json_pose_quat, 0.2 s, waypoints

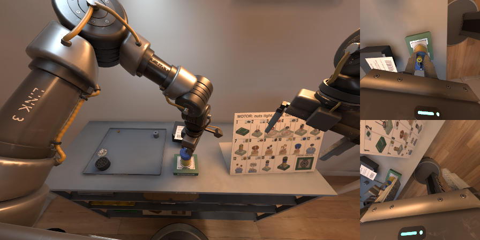R 360 -267 339, 0 0 -100, -64 -77 0, 110. L 431 -10 145, 0 0 -100, -94 34 0, 20. Base. Camera 133 9 590, 73 8 -68, 11 -99 0
{"right": {"position": [0.360, -0.267, 0.339], "rotation": [0.000, -0.941, 0.337, 0.000], "gripper": 0.110}, "left": {"position": [0.431, -0.010, 0.145], "rotation": [0.001, 0.573, -0.820, 0.000], "gripper": 0.020}, "base": [0.000, 0.000, 0.000]}

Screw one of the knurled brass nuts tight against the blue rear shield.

{"right": {"position": [0.359, -0.267, 0.340]}, "left": {"position": [0.433, -0.011, 0.145], "rotation": [0.002, 0.764, -0.646, 0.000], "gripper": 0.028}}
